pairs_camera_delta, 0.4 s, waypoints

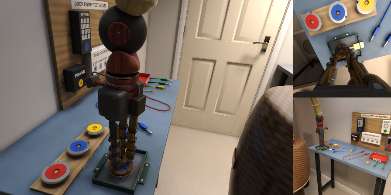R -60 135 441, -7 90 43, 47 -35 81, 26. Camera 372, 7 -90 -43

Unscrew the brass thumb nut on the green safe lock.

position x=+0 y=+0 z=+0 rotation rx=+0.8 ry=-10.0 rz=-4.8 grip=+10
